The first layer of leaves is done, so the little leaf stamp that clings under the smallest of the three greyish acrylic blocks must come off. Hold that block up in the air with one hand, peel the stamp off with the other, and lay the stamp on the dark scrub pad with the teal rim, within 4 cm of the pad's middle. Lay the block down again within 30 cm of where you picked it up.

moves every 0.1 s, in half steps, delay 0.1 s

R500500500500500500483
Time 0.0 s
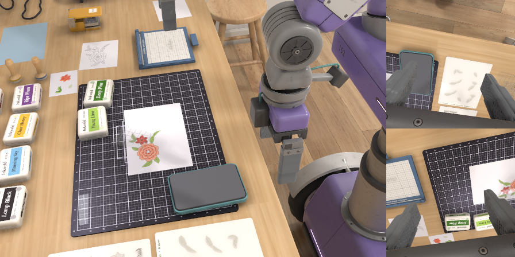C543 R477632479500600500515500401094e545546493 L526641376500600500515500401094e581531382

R495506488499504502500
R488518469501508504500
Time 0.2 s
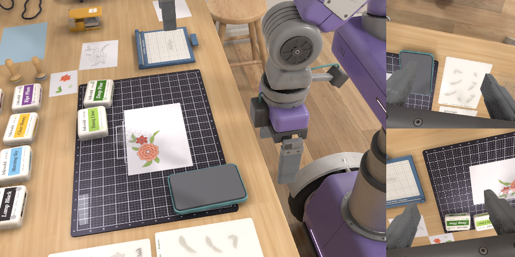C543 R476632479500600500515500401094e545546493 L526641376500600500515500401094e581531382

R480530448501514504500
R473540431502520507500
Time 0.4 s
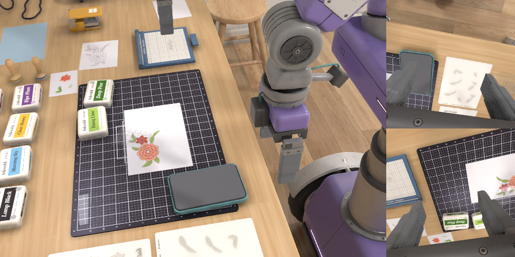C543 R475634475498600500511500401077e544547491 L526641376500600500515500401094e581531382

R470546420501524511500
R471546418501524511500
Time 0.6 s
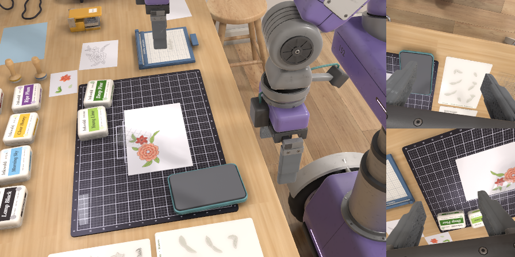C543 R472639467495600501503501400077e541550486 L526641376500600500515500401094e581531382

R470546420501524511500
R468548419500524508500
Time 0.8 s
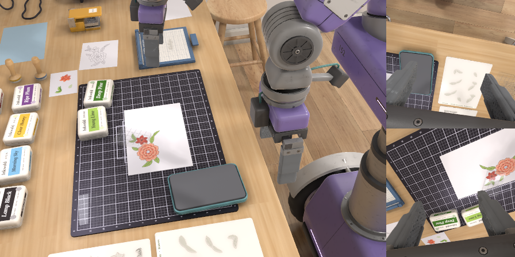C543 R468644458492600502493502400077e539554479 L526641376500600500515500401094e581531382

R468550419500524508500
R469554424501524511500
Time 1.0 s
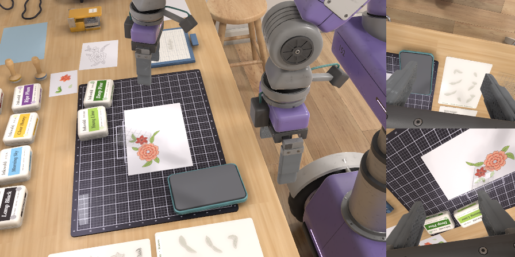C543 R465649449489599503484501401077e537559472 L526641376500600500515500401094e581531382

R470558428501522511500
R470562434500518508500
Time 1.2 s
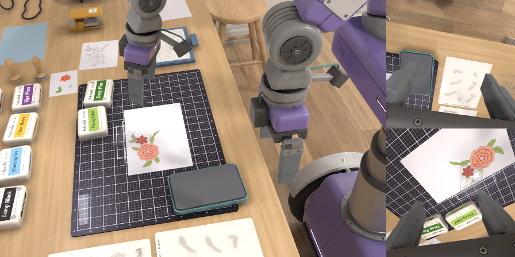C543 R462656440486599505475501403077e535567465 L526641376500600500515500401094e581531382

R475560453500514506500
R482550476501508504500
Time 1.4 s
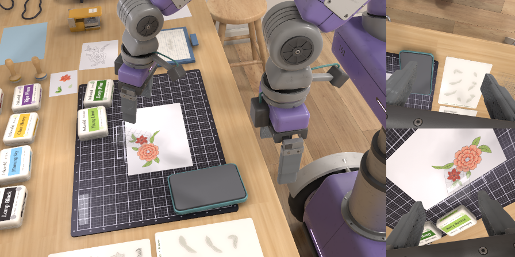C543 R458663434483598506469500405077e533576459 L526641376500600500515500401094e581531382

R490532491499504502500
R497512497
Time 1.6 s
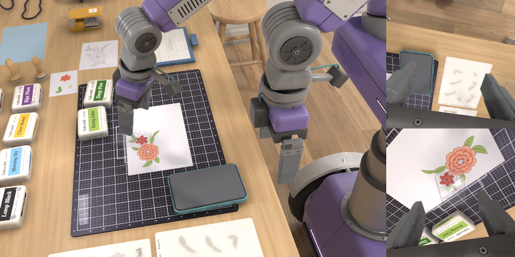C543 R457667432483598507466501406077e532584456 L526641376500600500515500401094e581531382

hold
hold
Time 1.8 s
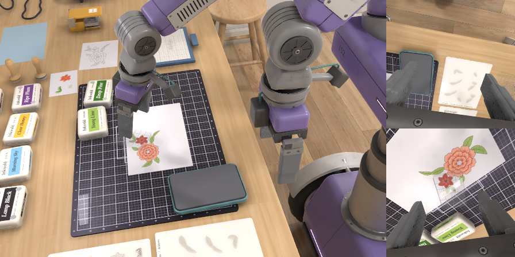C543 R457668431483598507466500406077e532586456 L526641376500600500515500401094e581531382

R500502500
R495518503501500502500
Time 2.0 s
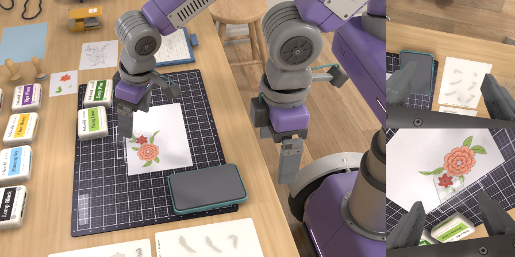C543 R457668431482598506466500406077e532586456 L526641376500600500515500401094e581531382

R491536503
R488548505501498502500
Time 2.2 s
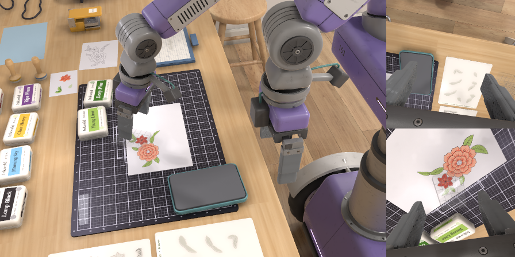C543 R456671432481598507466500406077e532587456 L526641376500600500515500401094e581531382

R488552505
R491540503
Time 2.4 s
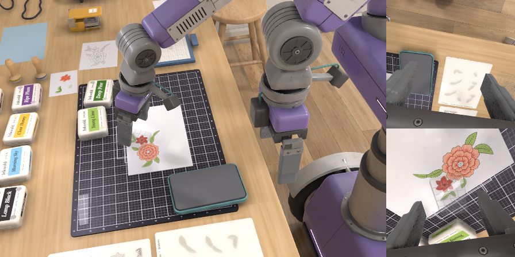C543 R455676432481598507467500406077e531592456 L526641376500600500515500401094e581531382

R495526503
R498512501
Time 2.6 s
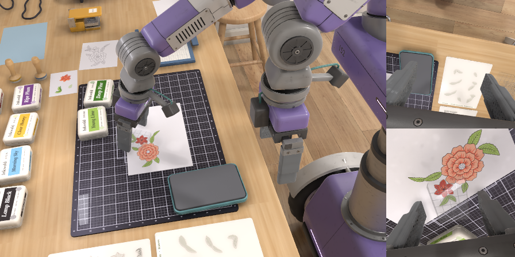C543 R454680432481598507467500406077e530597456 L526641376500600500515500401094e581531382

hold
hold
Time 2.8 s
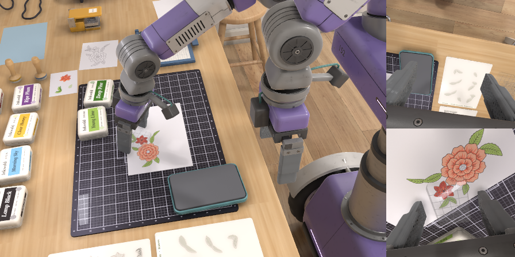C543 R454681433481598507467500406077e530599456 L526641376500600500515500401094e581531382

hold
hold
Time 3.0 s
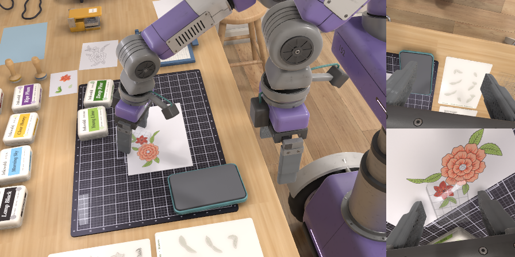C543 R454681433481598507467500406077e530599456 L526641376500600500515500401094e581531382

hold
hold
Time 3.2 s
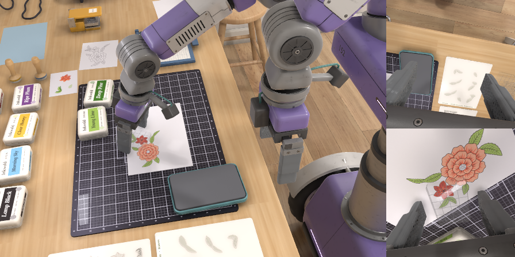C543 R454681433481598507467500406077e530599456 L526641376500600500515500401094e581531382

R500500500500500500460
R500500500500500500460
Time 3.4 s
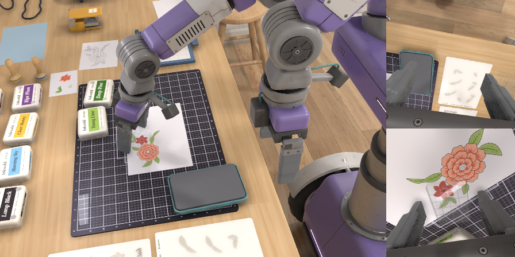C543 R454681433481598507467500406077e530599456 L526641376500600500515500401094e581531382

R500500500500500500460
hold
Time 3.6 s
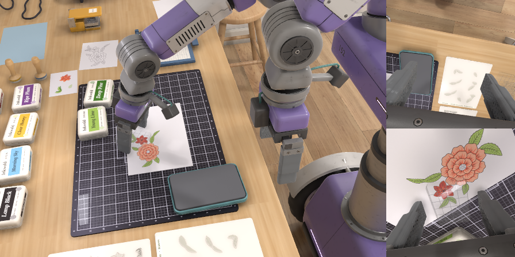C543 R454681433481598507467500406077e530599456 L526641376500600500515500401094e581531382

R500500500500500500460
R500500500500500500460
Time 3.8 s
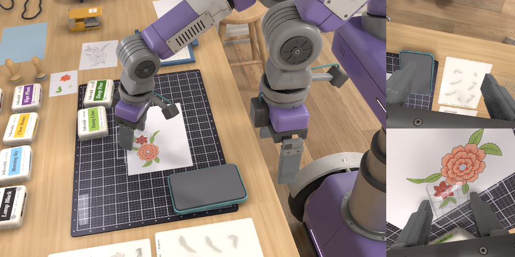C543 R454681433481598507467500406050e530599456 L526641376500600500515500401094e581531382

R500500500500500500490
R500500500500500500490
R500500500500500500490
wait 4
R500474500498500499500 L490502505507504504460
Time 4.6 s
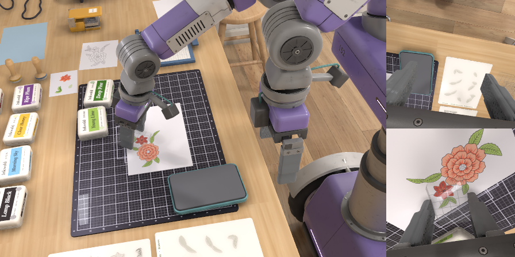C543 R454681433481598507467500406050e530599456 L526641376500600500515500401094e581531382

R502450499494502498500 L479504513516506509460
R511446493483504495500 L472504517523510515460
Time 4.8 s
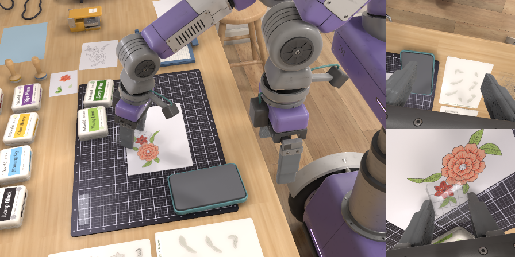C543 R454679433481598507467500406050e530597456 L525641377499600502514502401094e581532381

R520458489473504492500 L466504521526512516500
R520468489467504490500 L464504522530514518460
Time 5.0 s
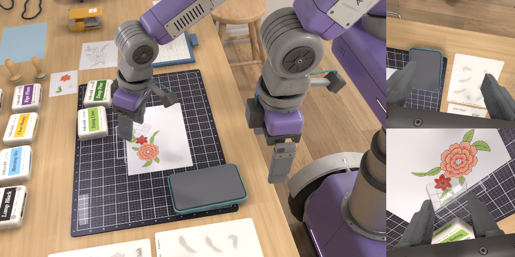C543 R455673432482598501465495406050e530590458 L522642379494599510510511401090e581533378

R521476487466504490500 L463504524530514519464
R520480489466506490500 L464504522530512519500
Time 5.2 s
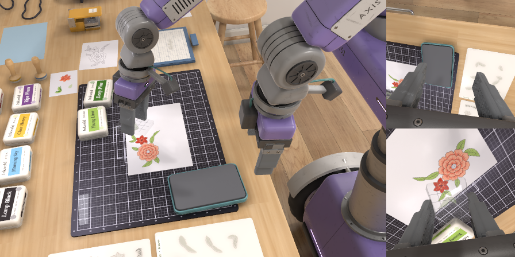C543 R457670431486598490464485408050e530583463 L518642381489597522504522403061e580535373

R522480490466506488500 L464504522530512518500
R522480490466504488500 L464504522532514518500
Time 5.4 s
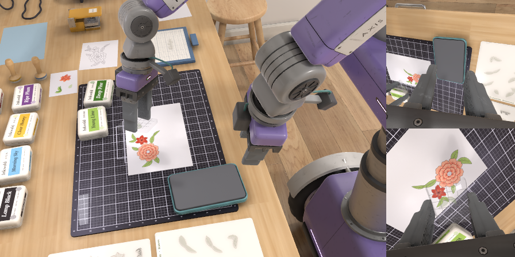C543 R459667429489597477461475412050e529579469 L514642384483593533498533406040e579537369

R521478487466504490500 L464502522532514520500
R521478487466506490500 L466502521530514519500
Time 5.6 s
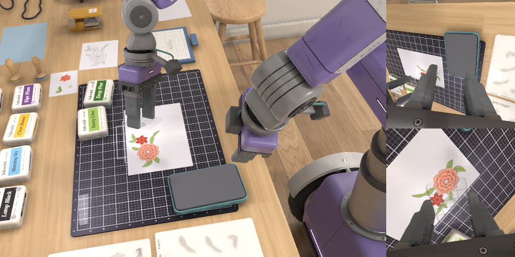C543 R462665428493593465458465416050e528578475 L510643386479587545490544411040e578541363

R520476489464506489500 L468500522530514519500
R520476489464504489500 L466500523530514518500
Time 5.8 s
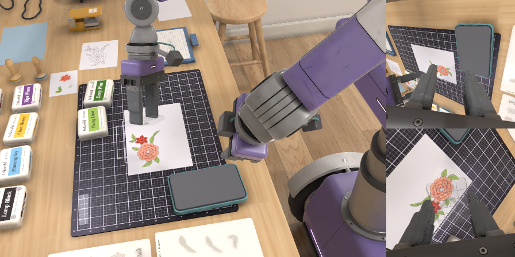C543 R464663427495588453455457422050e528576481 L506643389476580555482552417040e576546359

R520476489466504490500 L466502521530512518500
R520476489466504490500 L466502521530512519500
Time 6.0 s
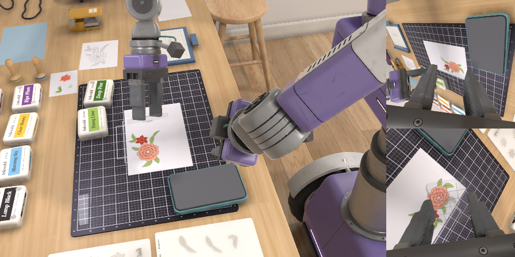C543 R466660426498581442451448430050e527577487 L502643391474571565474560424040e574552354

R519476491466504490500 L469500520530512519500
R519476491466504490500 L468500522530514518500
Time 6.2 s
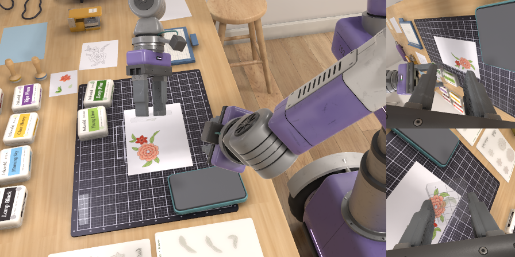C543 R468657424500573432448442438050e527578493 L499643393472561574466566433040e572558350

R519476491466506490500 L468500522530514518500
R519474491466506488500 L467500519530512518500
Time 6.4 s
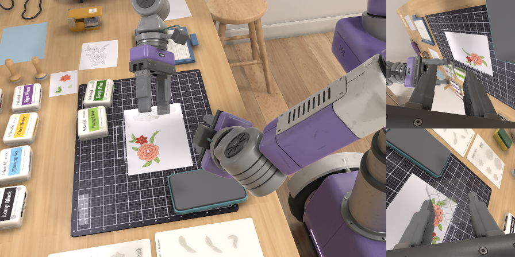C543 R470655423501564423445436447050e527580499 L495643396473550582458571443040e569566347

R519474493466504488500 L469498518530512519500
R519474493466504490500 L469500518530512519500
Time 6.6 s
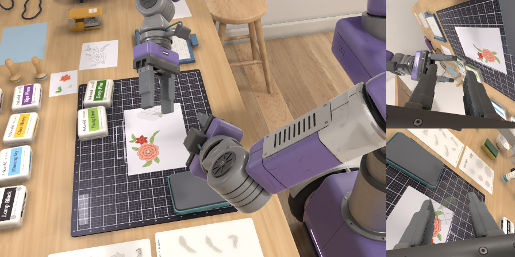C543 R473652422502553415441432456050e528582504 L492643398474539588451574453040e566574345

R519474493466504490500 L469500518530514518500
R519474493466504490500 L469498518530514518500
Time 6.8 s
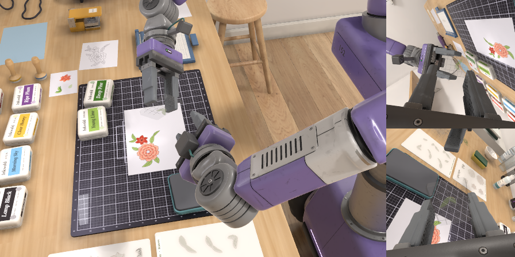C543 R475649422502542409437430466050e528586509 L488643400476527593443574464040e563583345

R516474494467504490500 L471498518528512517500
R514478496473504492500 L479500514523508513500
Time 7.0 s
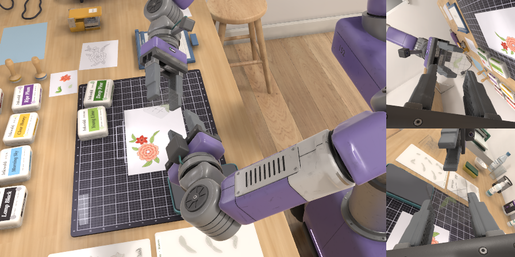C543 R477646421502529404434429477050e529590513 L485643402480514597437574476040e560593346

R511486497481502494500 L484500510515506511500
R507492498490502497500 L493500504508504507500
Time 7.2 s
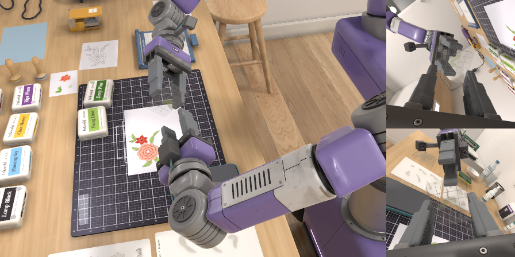C543 R478643420501519402431429485050e529593516 L482643403483504598432572485040e557601349

hold
hold
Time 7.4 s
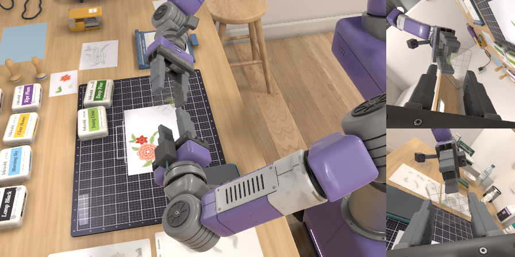C543 R479643420501515401430429489050e530595517 L481643404485500599430570489040e555605351

hold
L497502522500500506491
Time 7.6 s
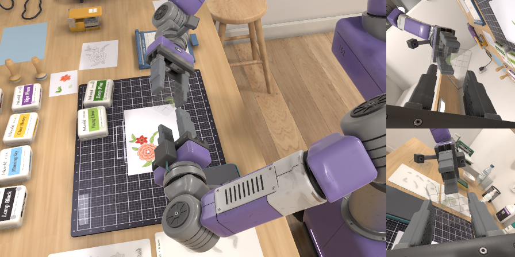C543 R479642420500515401430429489050e530595517 L482643404485500599430570489040e555605351

L495504544500500515500
L495504557501498517500
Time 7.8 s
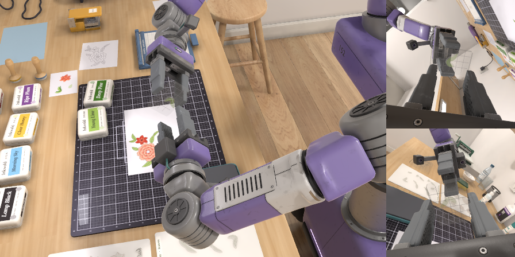C543 R479642420500515401430429489050e530595517 L481643407485499599427568489040e555605352

L497504560500498515500
L496502547499500510500
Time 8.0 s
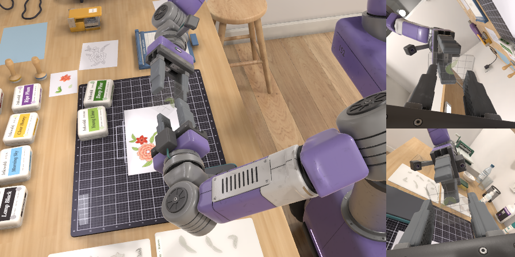C543 R479643420500515401430429489050e530595517 L481643414484498599423563489034e554605353

L496500528
L498500512
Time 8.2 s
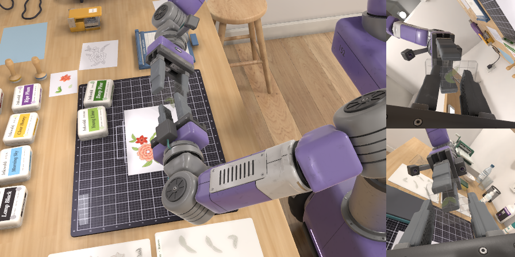C543 R479642420500515401430429489050e530595517 L480643418485498599421561489031e553606354

hold
hold
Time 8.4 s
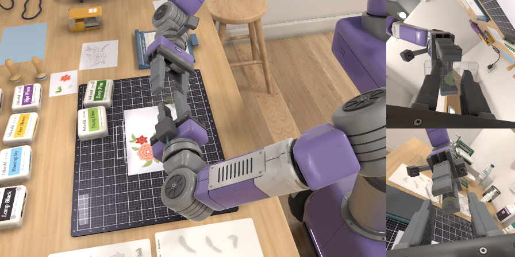C543 R479643420501515401430429489050e530595517 L480643419484498599421561489031e553606354

hold
L498500499500500500496
L498502499
hold
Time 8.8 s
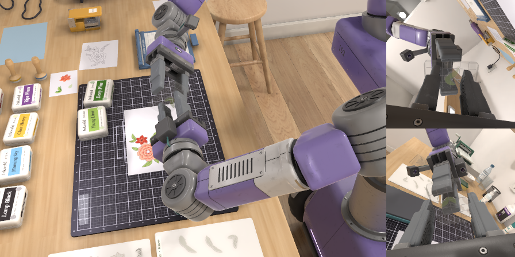C543 R479642420500515401430429489050e530595517 L480643419484498599421561489031e553606354

hold
hold
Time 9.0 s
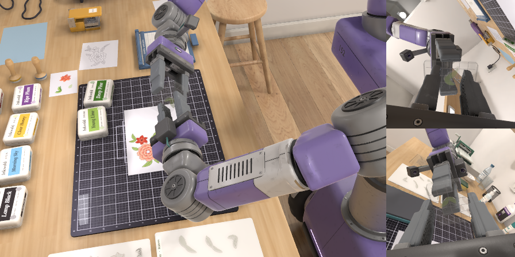C543 R479643420500515401430429489050e530595517 L480644419485498599421561489031e553606354

L500500500500500500496
hold
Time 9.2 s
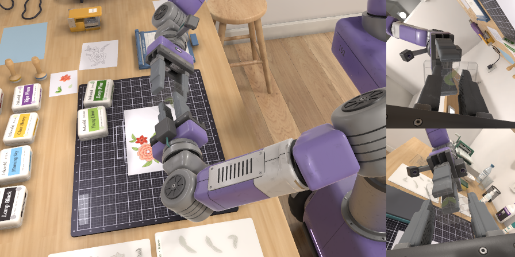C543 R479643420500515401430429489050e530595517 L480644419485498599421561489027e553606354

L500500500500500500496
hold
